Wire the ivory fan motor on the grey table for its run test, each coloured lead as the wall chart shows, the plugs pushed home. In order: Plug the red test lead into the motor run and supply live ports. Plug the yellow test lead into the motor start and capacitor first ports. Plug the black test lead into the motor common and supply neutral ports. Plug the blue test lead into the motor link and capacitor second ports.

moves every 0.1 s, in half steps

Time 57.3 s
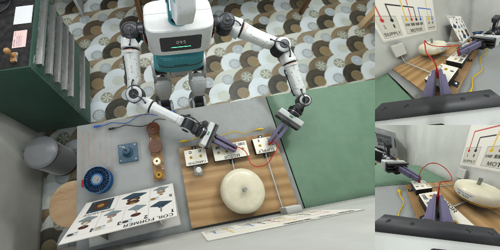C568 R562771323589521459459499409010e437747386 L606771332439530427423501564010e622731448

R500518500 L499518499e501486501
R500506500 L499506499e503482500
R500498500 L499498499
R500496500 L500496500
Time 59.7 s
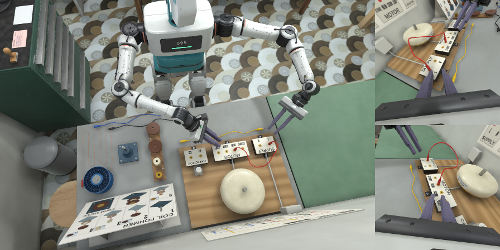C568 R540766330569567474474489404020e426727381 L607765346450568447436512576028e626718455

R454496510504490537500 L488496511519512468500
R453496508504490537500 L490500512519514468500
R456494508504490537500 L491498511518512469500
R456496508506492536500 L490498512518512469500e487470471
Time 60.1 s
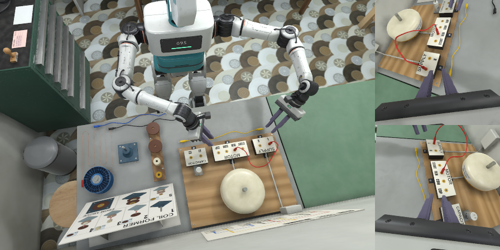C568 R530765332550585481485487402028e430717381 L605765348464585462446514583028e623713449

R454496510507492537500 L490500512519512468500e483466467
R453496508506490538500 L488502511519512468500
R454498507504490537500 L490506512518512469500
R454500507504490537500 L490506512518512469500
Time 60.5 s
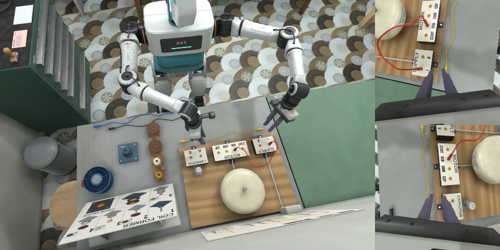C568 R519765334525596487495488401028e438710382 L603765351483596477458514590028e620707442

R454502510504490537500 L488506511518512467500
R454504510504492537500 L490508510518514467500
R453508508504492537500 L491508508518514469500
R454510507504490537500 L493510510518512469500
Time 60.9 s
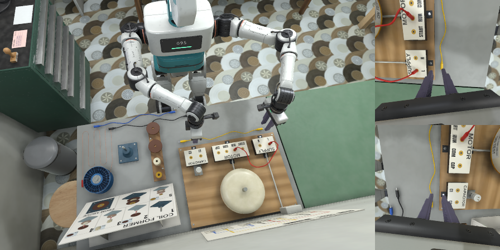C568 R509766336499600492506492400028e448706384 L601767353505599491470510595028e614702433

R456512508503490535500 L491512508518512469500
R459514509503492535500 L491514508518512469500
R462514506503492533500 L493512507515510472500
R467516506503492527500 L496510507514508476500
